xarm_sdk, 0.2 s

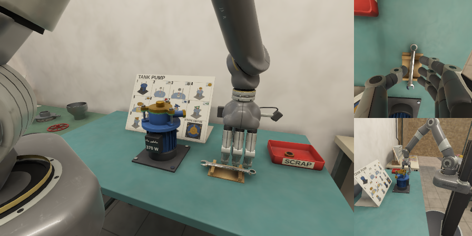R 547 -96 71, -3 -1 -100, -90 -44 3, 26, tips 0 -26 176, 30 24 178, 0 23 178, -30 24 178. Camera 104 -285 371, 66 66 -36, 70 -71 -2
arm.set_servo_cartesian([547.3, -96.0, 70.9, 178.1, 0.3, -63.7])
arm.set_gripper_position(144)
arm.move_thumb(0.0, -25.9, 175.8)
arm.move_index(30.3, 23.6, 178.0)
arm.move_middle(0.0, 23.1, 177.7)
arm.move_ring(-30.3, 23.6, 177.8)

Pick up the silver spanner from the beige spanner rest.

arm.set_servo_cartesian([548.2, -97.2, 61.8, 177.8, -0.1, -64.5])
arm.set_gripper_position(148)
arm.move_thumb(0.0, -26.3, 175.8)
arm.move_index(30.3, 23.5, 177.7)
arm.move_middle(0.0, 24.1, 177.9)
arm.move_ring(-30.3, 24.4, 178.0)
